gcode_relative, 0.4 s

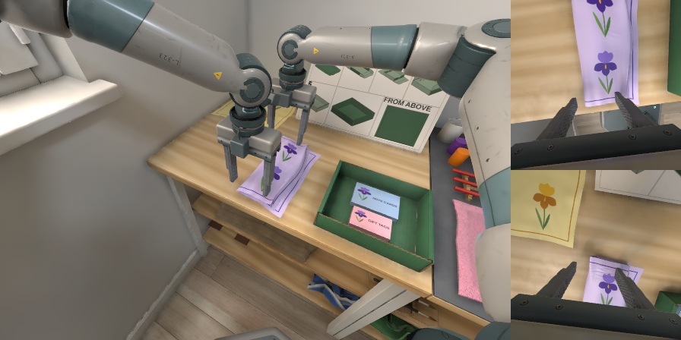R 670 -205 38, 0 0 -100, -63 -78 0, 87. L 494 -63 37, 0 0 -100, -63 -78 0, 85. Base. Head -10 45. Camera 136 -15 447, 69 -12 -71, -17 -98 0

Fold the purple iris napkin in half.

T1 G91 G1 X-22.3 Y-29.9 Z6.5 A0.1 B0.1 C0.0 S26.4
T2 G91 G1 X-29.2 Y-23.1 Z6.4 A0.0 B0.1 C0.0 S28.6
